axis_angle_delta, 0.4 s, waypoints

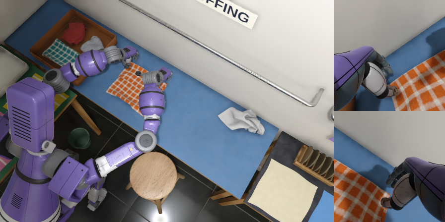R 734 -232 828, -1 1 -100, 100 -10 -1, 34, tips 15 22 124, 21 71 125, 4 71 126, -12 72 122. L 755 -33 829, 1 0 -100, -100 9 -1, 33, tips 15 -24 124, 21 -71 125, 4 -71 125, -12 -72 121. Base. Camera 156 -570 2126, 31 16 -93, 49 -87 1

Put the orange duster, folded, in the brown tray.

right position: 0.7 -0.1 -2.5; rotation: -0.33 -0.90 -0.27 0.2; gripper: 3.4; thumb: 0.0 0.0 0.0; index: 0.0 0.0 0.0; middle: 0.0 0.0 0.0; ring: 0.0 0.0 0.0
left position: 0.7 0.0 -2.5; rotation: 0.28 0.96 0.06 0.7; gripper: 3.4; thumb: 0.0 0.2 0.0; index: 0.0 -0.1 0.0; middle: 0.0 0.0 0.0; ring: 0.0 0.0 0.0
base: 0.0 0.0 0.0
